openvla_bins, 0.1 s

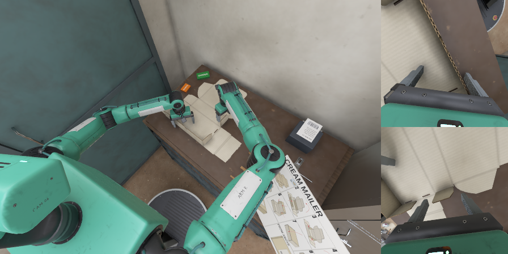R 191 -65 1015, 11 47 87, 82 -54 19, 84. L -39 -23 1110, 16 56 82, -98 20 5, 105. Base. Camera 1004, -14 -45 -88

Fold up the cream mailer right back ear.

129 137 140 127 124 120 195 128 128 128 128 128 128 241 128 128 128
